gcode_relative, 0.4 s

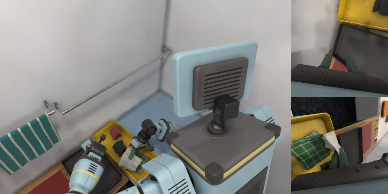R 336 248 135, -13 62 -77, -19 75 63, 3. L 473 451 171, 58 18 -79, -75 -24 -61, 40. Base. Camera -122 456 1099, 60 -39 -70, -52 -85 2

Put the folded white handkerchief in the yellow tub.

T1 G91 G1 X4.1 Y-13.7 Z-0.9 A-4.9 B-0.6 C0.5 S1.6
